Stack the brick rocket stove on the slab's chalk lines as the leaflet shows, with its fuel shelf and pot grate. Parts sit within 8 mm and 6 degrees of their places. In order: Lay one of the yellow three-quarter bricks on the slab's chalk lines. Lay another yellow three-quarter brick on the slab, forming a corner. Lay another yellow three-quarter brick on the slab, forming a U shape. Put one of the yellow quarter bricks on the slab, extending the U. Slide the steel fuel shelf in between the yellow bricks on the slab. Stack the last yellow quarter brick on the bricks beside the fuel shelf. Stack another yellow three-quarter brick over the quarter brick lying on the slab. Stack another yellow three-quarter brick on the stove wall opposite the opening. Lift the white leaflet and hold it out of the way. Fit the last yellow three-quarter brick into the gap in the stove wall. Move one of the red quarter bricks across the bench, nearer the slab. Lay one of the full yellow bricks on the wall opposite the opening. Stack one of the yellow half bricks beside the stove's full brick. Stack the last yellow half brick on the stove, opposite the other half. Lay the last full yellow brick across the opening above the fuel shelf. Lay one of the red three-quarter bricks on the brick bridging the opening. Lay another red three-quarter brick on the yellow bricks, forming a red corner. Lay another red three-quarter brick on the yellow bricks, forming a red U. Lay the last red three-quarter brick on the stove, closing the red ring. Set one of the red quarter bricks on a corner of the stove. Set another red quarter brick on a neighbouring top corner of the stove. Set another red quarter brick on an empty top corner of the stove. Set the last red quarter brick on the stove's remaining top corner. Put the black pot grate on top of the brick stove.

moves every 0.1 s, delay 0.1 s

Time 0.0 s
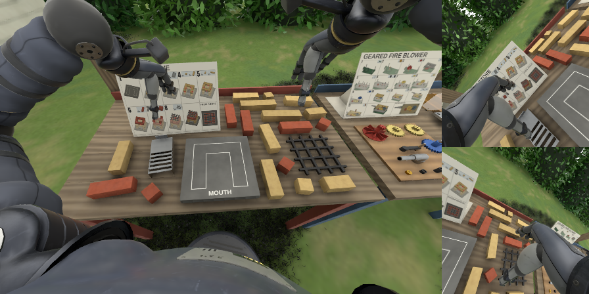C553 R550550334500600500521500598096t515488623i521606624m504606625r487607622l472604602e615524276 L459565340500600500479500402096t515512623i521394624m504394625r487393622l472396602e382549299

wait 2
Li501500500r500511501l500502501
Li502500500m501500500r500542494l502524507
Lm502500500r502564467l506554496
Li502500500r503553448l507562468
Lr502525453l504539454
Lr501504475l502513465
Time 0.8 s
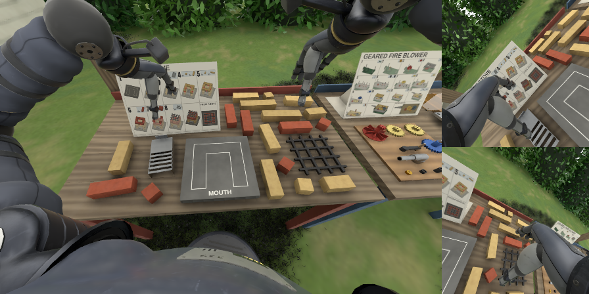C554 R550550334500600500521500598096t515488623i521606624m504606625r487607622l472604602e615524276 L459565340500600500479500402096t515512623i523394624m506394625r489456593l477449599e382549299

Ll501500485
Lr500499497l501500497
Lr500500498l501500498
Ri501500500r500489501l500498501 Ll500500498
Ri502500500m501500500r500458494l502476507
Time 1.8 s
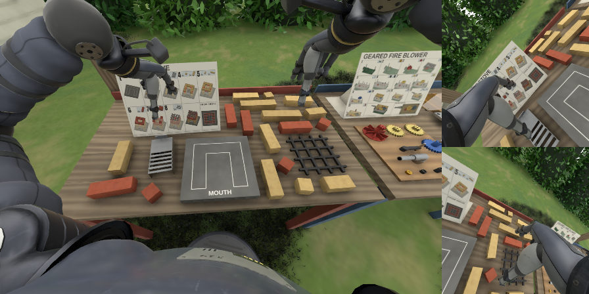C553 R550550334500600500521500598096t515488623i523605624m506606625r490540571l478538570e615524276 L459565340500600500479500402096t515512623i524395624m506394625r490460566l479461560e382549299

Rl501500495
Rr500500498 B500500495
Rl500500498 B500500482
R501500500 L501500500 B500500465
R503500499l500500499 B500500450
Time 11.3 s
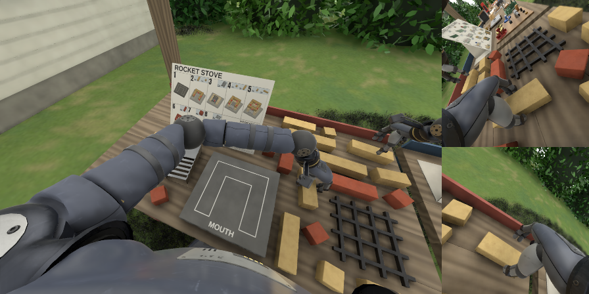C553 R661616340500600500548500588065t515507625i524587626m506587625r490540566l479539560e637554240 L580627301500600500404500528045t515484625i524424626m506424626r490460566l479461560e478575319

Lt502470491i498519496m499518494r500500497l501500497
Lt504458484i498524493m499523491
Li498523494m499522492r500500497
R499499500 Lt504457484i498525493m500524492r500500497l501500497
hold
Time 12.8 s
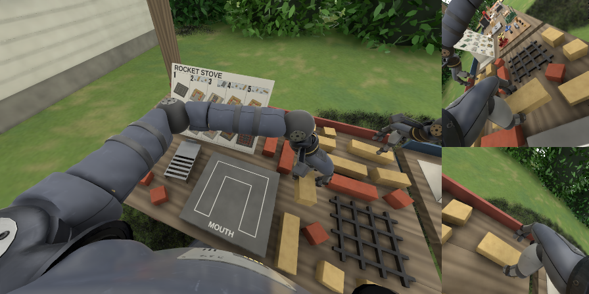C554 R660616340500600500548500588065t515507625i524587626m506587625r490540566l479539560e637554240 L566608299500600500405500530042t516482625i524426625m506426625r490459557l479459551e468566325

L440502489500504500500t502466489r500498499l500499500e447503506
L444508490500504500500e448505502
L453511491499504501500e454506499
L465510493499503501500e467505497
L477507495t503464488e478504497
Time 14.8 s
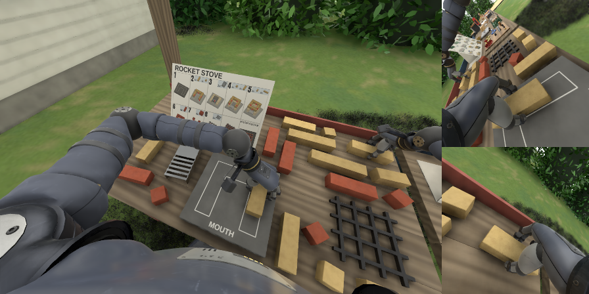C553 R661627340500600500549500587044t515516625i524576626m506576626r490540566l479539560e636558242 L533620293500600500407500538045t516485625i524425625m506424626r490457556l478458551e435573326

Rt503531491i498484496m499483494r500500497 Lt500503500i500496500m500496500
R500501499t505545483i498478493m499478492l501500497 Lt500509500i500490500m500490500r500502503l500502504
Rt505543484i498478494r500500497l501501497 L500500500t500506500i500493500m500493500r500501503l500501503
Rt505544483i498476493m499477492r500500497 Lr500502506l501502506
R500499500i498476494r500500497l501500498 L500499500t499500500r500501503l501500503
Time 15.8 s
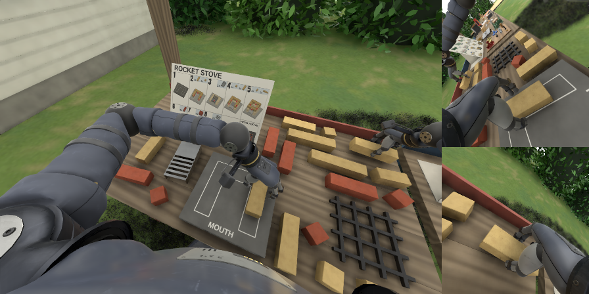C554 R659621340500600500549500587041t515518624i523574626m505574625r490541559l479540554e636556241 L531613294500600500407500538062t515492625i524415625m506415626r490459563l478460558e433570326

R468460495500499500500t503536488i498480495m500481494l500501498 L466475516r500500502
R455469493t503535489i499481495r499501498 L455482521500499500500r500500502
R445480490500498500500t502534489m500482494l500501499 L447490525l500501501e443488480
R439485489r500502499 L443496527r500501501
R436488489500499500500t502533490i498482496 L442499527
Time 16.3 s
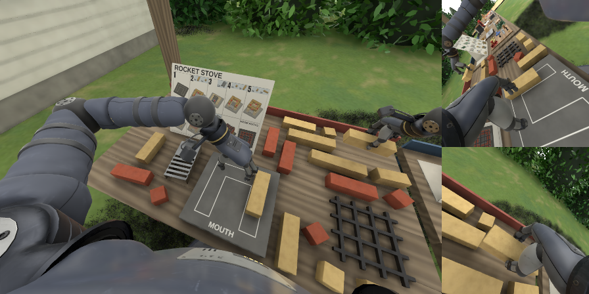C554 R637605336500600500547500588042t515517624i524574625m506574625r490542556l478541551e638552234 L508603305500600500407500537066t515494625i524413625m506412626r490459565l479461559e411562321

R436490489500498500500e499497508 L442501527500499501500
R435492489t503535489e498496513 L443503528
R435492489499498500500e497497520 L443504528
R436493489e494499527 L443505528500499500500
R436494489500498501500e492499531 L443506528
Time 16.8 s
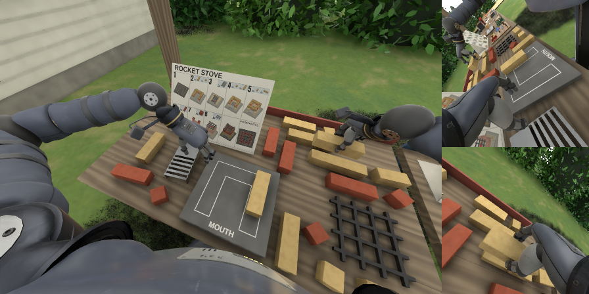C554 R602601330501600500545500590042t515518624i523574626m506574625r490543556l478542551e637551239 L477604321500600500407500536066t515494625i524413625m506412626r490460566l478461560e385559302

R435495489500498501500t503536489i499481495m499481494e489498537 L443507528
R436496489 L444509528500500501500
R436496489499498500500 L444510528500499501500
R436497489 L445513527
R436498489500498500500e465499554 L447514525
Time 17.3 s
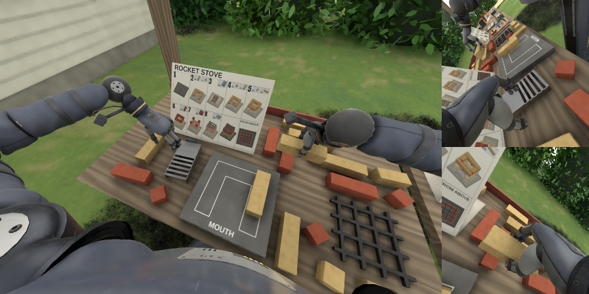C554 R570599325500600500542500591042t515517624i524574626m506574626r490543556l478542551e630551261 L449608335501600500406501534066t515494625i524413625m506412626r490460566l478461560e375557288

R436500489t503535490m500482494e458499554 L454514521
R436502489500499501500e451500552 L464513517500499501500e500499500
R437506489499498501500e445488547 L476510512e501498502
R440508489e440472541 L485505507
R448509490500499500500i497483496e444475532 L493502503
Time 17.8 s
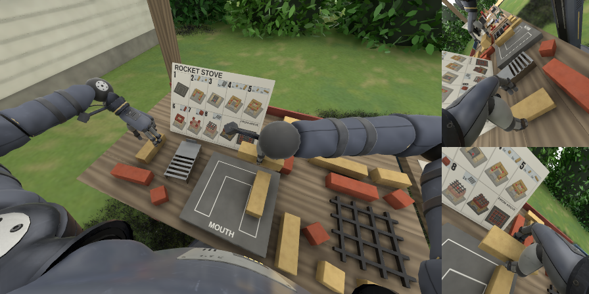C554 R531602318500600500539500592042t515517625i524574625m507574625r490543556l478542551e605549290 L425616346500600499406500533066t515494625i524413625m506412626r490460566l478461560e374557286

R458509491500499500500e455492521 Le501502500
R472508494e471503513
R484505497500499501500e482504506
R493501499t504536489i499482496
hold
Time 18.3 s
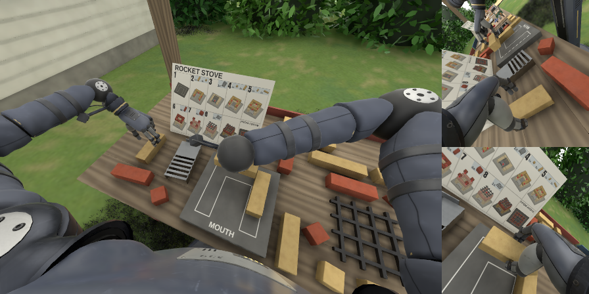C554 R514606315500600500538500593042t515517625i523574625m507574626r490543556l478542551e583544301 L424616347500600500406500533066t515494625i524413625m506412626r490460566l478461560e374557287

R500496500
hold
hold
hold
R500503499 L500506499
R501507499500501500500 L500512499
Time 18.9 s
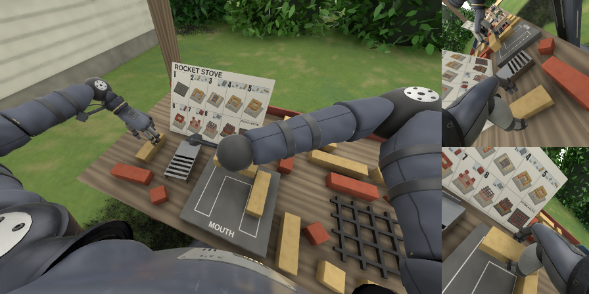C554 R514606315500600500538500593042t515517625i524574626m507574626r490543556l478542551e583544301 L424615347500600500406500533066t515494625i524413625m506412626r490460566l478461560e374558287

R501512500 L500517499
R500516500 L501519500t500497500i500504500m500504500
R500516500 L500518500t500489500i500512500m500512500
R500514499 L500514500501500500500m500512500
R500511499 L500508499t500490500i500512500m500513500
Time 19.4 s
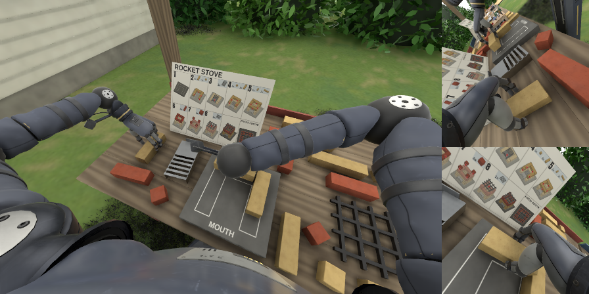C554 R514614315500600500539500592042t515517625i524574626m507574626r490543556l478542551e582549302 L424624347500600499406500533059t515491625i524417626m506417626r490460566l478461560e375560288

R500509499t503527493i499487497m499487496 L500503499t500490500i499500500m500501500
R500505500t501509499i500495499m500495499 L499502500t501495499i499504499m500504498
R499501500t500499500i500501500m500501500 Lt502478495i499512498m499512496r500499498l501499498
Rt500499500i500503500m500503500 Lt504464488i498522495m499521493r500500497
Rt500498500i500504500m500504500 Lt504459485i498523494m499523492l501500497
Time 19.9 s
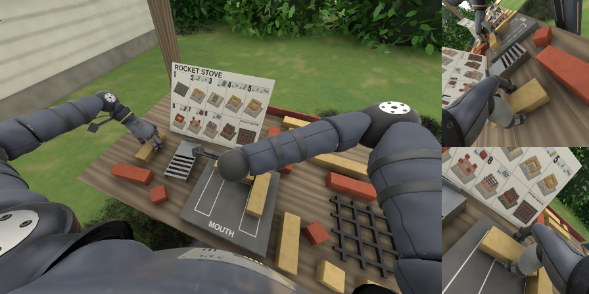C553 R514618315500600500538500592044t515515625i524574625m507574626r490543556l478542551e582552302 L425627347500600500406500533044t515482624i524423625m506423625r490460566l479461559e375561288

Rt500497500i500505500m500505500 Lt504458483i497525493m499525491r500500497l501500497
Rt500491499i500510500m500510500r500498504l501498502 Lr500500497
Rt500494500i500508500m499507500l501497503 Lr500500497l500500498
Rt500497500i500505500r500498507l501498506 Lt505458484r500500497l500500498
R500499500t500501500l500499505 L499499501
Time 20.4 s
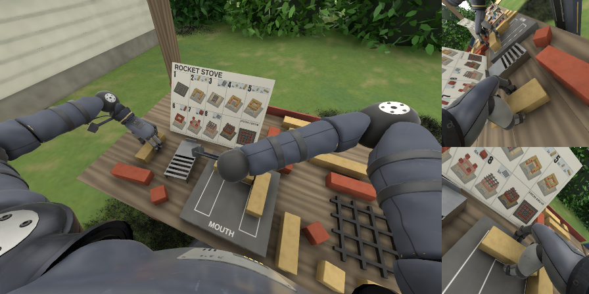C553 R514618315500600500538500592062t515507624i524584626m507584626r490541559l479540553e582552302 L425627347500600500406500533041t514481624i523425625m506425625r490460561l479461555e375561288

R500493500 L499493501r500499497l500499498e500495501
R501486501r500500502l500500502 L500484500e499493500
R505480502500501500500r500500502l500500502 L505470497t504458484i499524494m500523492l500499498e497490497
R511475503500504500500t500498500i500502500m500503500 L510459492t503459485i499523494m500522492r499499499
R522474508500508500500r500500502e515473493 L520456485
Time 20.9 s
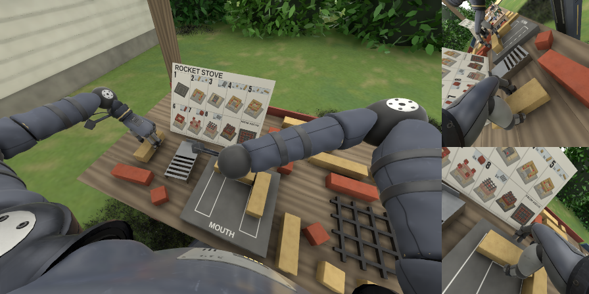C554 R514615315500600500539500592062t515508624i524585626m506585626r490541564l479539558e584549301 L425624347500600500406500533041t515482624i523425625m506425625r490459558l479460553e375559287

R533477513500511500500e522467488 L530461478500501500500t503461486i498522494m499521492r500499499l500499499
R545483520500515500500e531479483 L541470469t503462487i498521495m499521493r500499499
R554489524500519500500e536492480 L549479463500501500500t503463488
R560492526500521500500e537498478 L554485460i498520495m499520493r500499499
R562494527500522500500e532498478 L555489459499501499500
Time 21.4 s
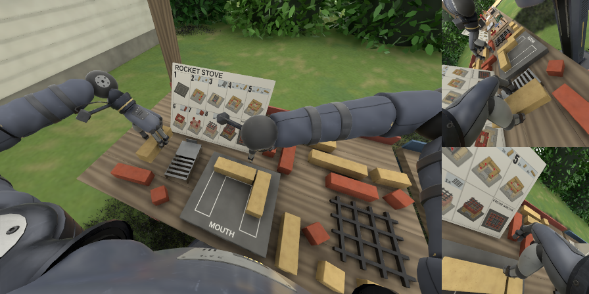C554 R535603324500600500561500580066t515507624i524587626m506587626r490541566l478539559e598538294 L443604333499600501406499534042t515482624i524425625m506425626r490458556l478459551e373555284

R561495527500522499500 L555493458499502499500t503464488i498519495
R560496527500521499500 L555496458t503465489m500519494
R561499527500521499500 L555501459
R561502527500522500500e513503488 L554505460500501499500e525509533
R560506527501522500500e508503493 L547508465e527508533
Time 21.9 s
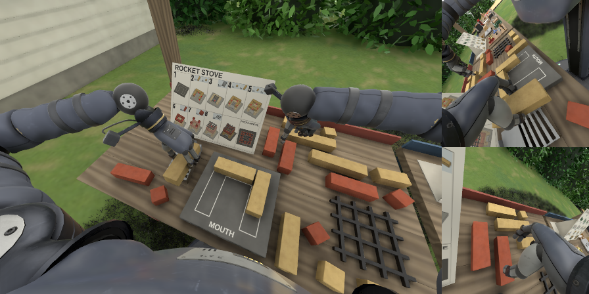C554 R565600338500600500585501552066t515507624i524587626m506587626r490541566l478539559e613539283 L470601312499600500407499536042t515482624i524426625m507425626r490457556l478458551e379558294

R559509527501521499500e504506497 L538509472
R558513527500521499500e500509501 L526508480
R558516527500521499500 L516505488
R557519526501520499500 L507502495500501500500
R555520525501519499500
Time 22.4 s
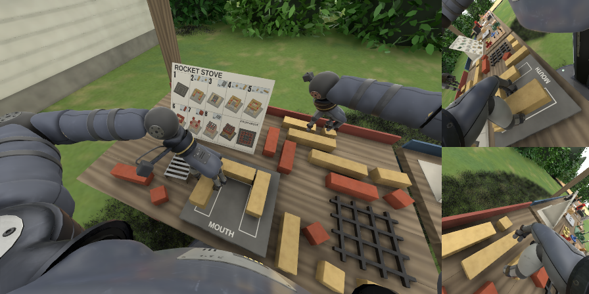C554 R602606355499600499600501509066t515507624i524587626m506587626r490541566l478539559e614543282 L491606296500600500407500537042t515482624i525426625m507425626r490457556l478458551e391562307

R548518522501517499500 L500499500
R538515519501514499500
R526511513501510499500
R515507508501506499500
R506503504
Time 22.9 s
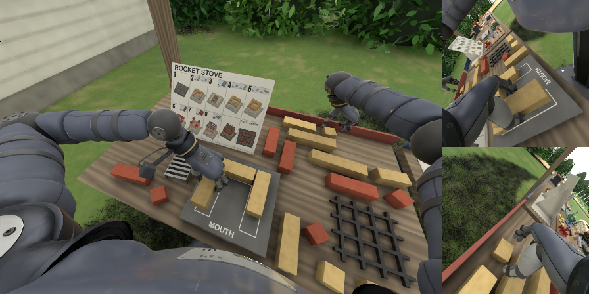C554 R626615365500600500598500479066t515507624i524587626m506587626r490541566l478539559e604552291 L492606295500600500408499538042t515482624i525426625m507425626r490457556l478458551e392562308

R501501501
hold
R499500500500500500500
L500498500
Lt504466490i498518496
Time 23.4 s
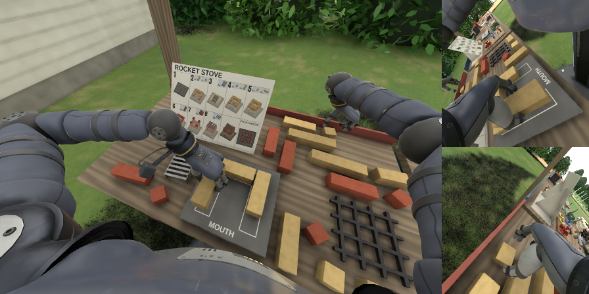C554 R628616366500600500597500477066t515507624i524587626m506587626r490541566l478539559e602553292 L492606296500600500408500538042t515482624i525426625m507425626r490457556l478458551e392562308

R499501500 L500499500
R499506500 L501503499500499500500
R499511500 L501508499500498500500
R500516500 L500513499
R500519500t500505500i500496500m500496500 L500517500
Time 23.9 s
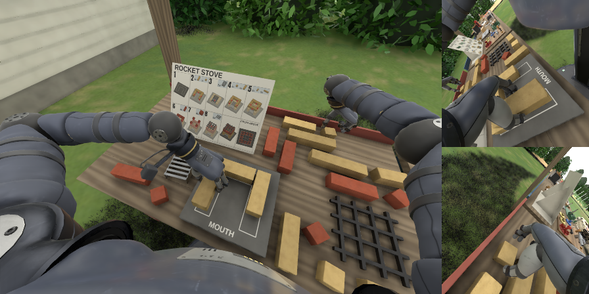C554 R628619366500600500597500477066t515507624i524587626m506587626r490541566l478539559e602555293 L492609296500600500407500537042t515483624i525426625m507426626r490457556l478458551e392563308

R500518499t500513500i500488500m500488500 L500517500
R500514499m500488500 L500515500
R500508499t500511500i500488500m500488500 L500512499
R500503500t500498500i500494500m500494500 L500510499t502473493i498513497m499513496
Rt500507499i499496499m500496499 L500505499t500491499i499505499m500505499
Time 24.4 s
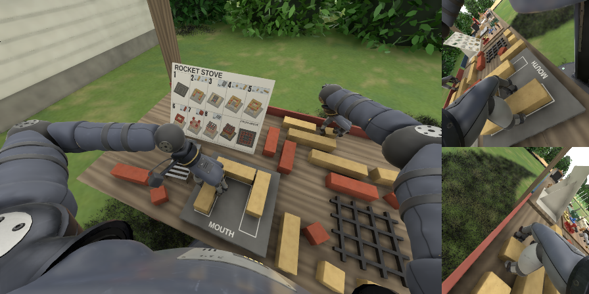C554 R628627366500600500597500477045t515516625i524576626m506576626r490541566l478539559e600559293 L492618296500600500407500536042t515483624i525426625m507426626r490457556l478458551e392568306

R499502500t502525494i499489497m500489496r500500497l501501498 L500501500t500501500i500499500m500499500
Rt504542486i498482495m499483493 Lt500502500i500498500m500498500
Rt505545484i498480495m499481493l501500497 Lt500503500i500497500m500497500
Rt505545483i498477494m499478492r499500497l500500498 Lt500503500i500496500m500496500
Rl500500498 Lt500509500i500490500m500490500r500500503l500500503
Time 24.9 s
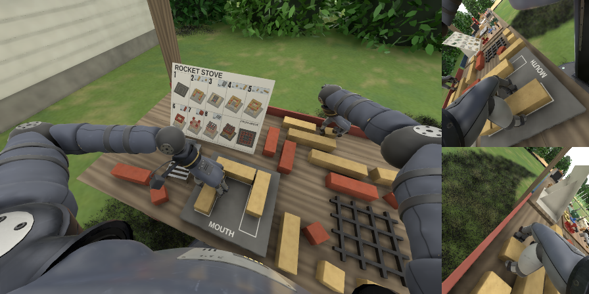C553 R628627366500600500597500477042t515518624i524575625m506574625r491541563l479540557e600560293 L492620296500600500407500537047t515486625i524423625m507423626r490457556l478458551e392569306

Rr500500497l500500498 Lt500506500i500493500m499493500r500501504l500501503
Rr500500497l501501498 Lr500502507l501502506
R500500500 Lt500499500i499499500r500501504
R500498500t504543484m499479492r500501497l500501498e499496501 L500497500t500499500r500500504l500500503e500495500
R500492500t504542485i497478495l500500498e498490501 L500491500r500500502l500500502e500489500
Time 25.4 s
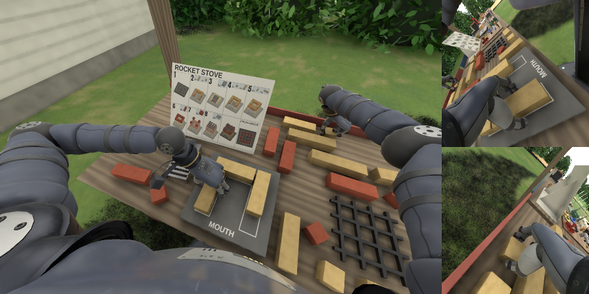C553 R628627366500600500597500477041t515518624i524575625m506575625r490540559l479540554e600560293 L492620296500600500407500537062t515492625i524415625m506415626r490459562l479460556e392569306

R500484500e499484501 L500485500r500500502l500500502e500484500
R500478500t504540486i498479495m500480493r500501498l500501498e500480500 L500480499r500500502e500480500
R500473500t504539486m500481493e501476500 L500475499r500500502e500477500
R500470499t503538487i498480495m500481494e502473499 L500471500r500501501e499475500
R500472499r499501499e502475499 L500473500r500501501e499476500
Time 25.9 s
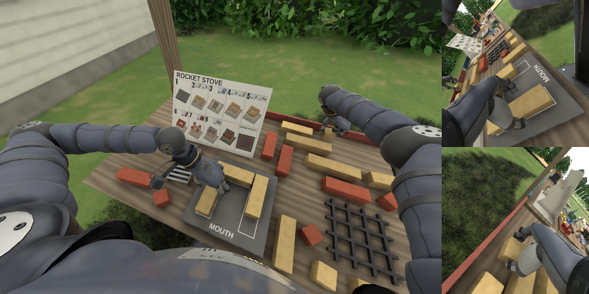C554 R628627366500600500597500477042t515518624i524575626m506575625r490542557l478541551e600558293 L492620295500600500407500536061t515492625i524415626m506415626r490459565l478460559e392567306

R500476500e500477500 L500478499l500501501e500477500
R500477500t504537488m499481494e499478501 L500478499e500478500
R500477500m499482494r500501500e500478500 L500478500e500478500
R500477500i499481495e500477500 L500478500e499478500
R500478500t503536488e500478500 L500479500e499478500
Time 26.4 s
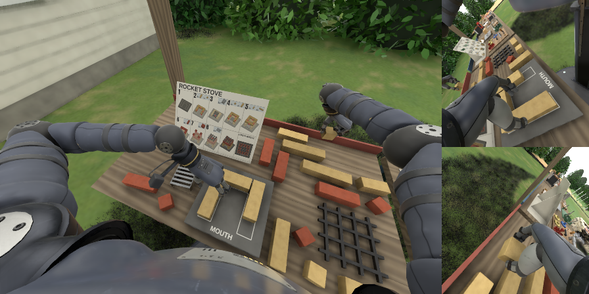C554 R628626366500600500597500477042t515518624i523575626m506575625r490543556l478542551e600559293 L492618295500600500407500536061t515492625i524415626m506415626r490460566l478461560e392568306

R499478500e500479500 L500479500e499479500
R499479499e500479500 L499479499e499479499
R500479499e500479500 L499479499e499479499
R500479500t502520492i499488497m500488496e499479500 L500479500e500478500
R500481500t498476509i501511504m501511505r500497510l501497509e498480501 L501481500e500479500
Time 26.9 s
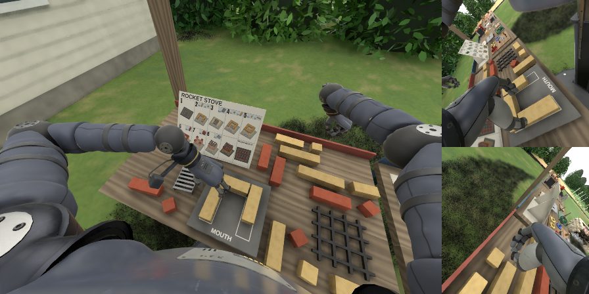C554 R628626366500600500597500477000t517549615i523558621m505558620r490543556l478542551e600559293 L492618295500600500407500537061t515492625i524415626m506415626r490460566l478461560e392568306

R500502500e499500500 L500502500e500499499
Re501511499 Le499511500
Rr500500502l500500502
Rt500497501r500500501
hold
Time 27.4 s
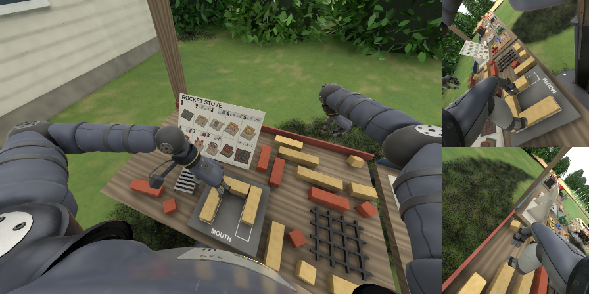C554 R628626366500600500597500477028t515526624i524569625m506569625r490540565l479539560e600559293 L492618295500600500407500537061t515492625i524415626m506415626r490460566l478461560e391568306

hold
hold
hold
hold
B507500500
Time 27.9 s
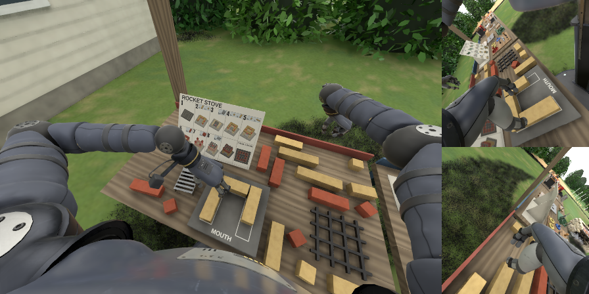C554 R628626366500600500597500477030t515525625i524569625m506569625r490540566l479539559e600559293 L492619296500600500407500536061t515492625i524415626m506415626r490460566l478461560e392568306

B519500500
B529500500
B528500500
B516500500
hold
